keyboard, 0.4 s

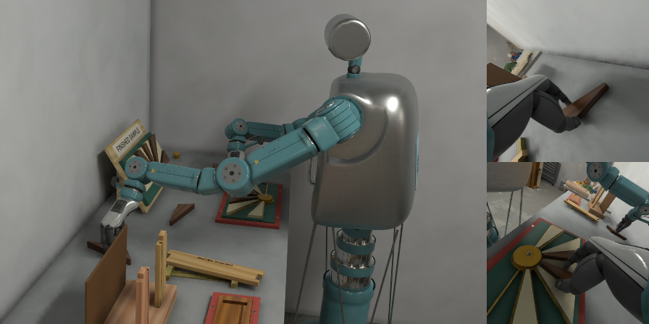R 48 727 1751, 25 97 -7, -27 0 -96, 17, tips 15 24 124, 15 69 126, 7 44 65. L -305 745 1322, 0 100 0, 39 0 92, 16, tips 15 -25 124, 15 -68 126, 6 -43 66. Base. Camera 1529, 2 34 94, 100 -7 0

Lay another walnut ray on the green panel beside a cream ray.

R> index 0 -1 0 middle -1 0 5 L> d1 r9 w1 e1 x15 middle 0 -1 -3
